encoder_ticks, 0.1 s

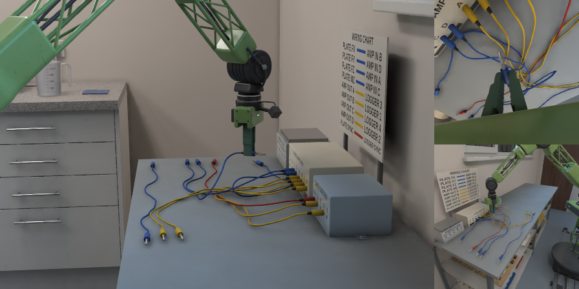R joints -6 49 87 0 45 64, 957 94 102, -1 0 -100, -85 -53 1, 12. Torso joints 658. Base. Camera -197 -1272 538, 59 77 -22, 79 -61 -1
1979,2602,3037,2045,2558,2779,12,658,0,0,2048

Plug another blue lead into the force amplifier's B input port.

1965,2652,2920,2052,2623,2669,0,658,0,0,2048
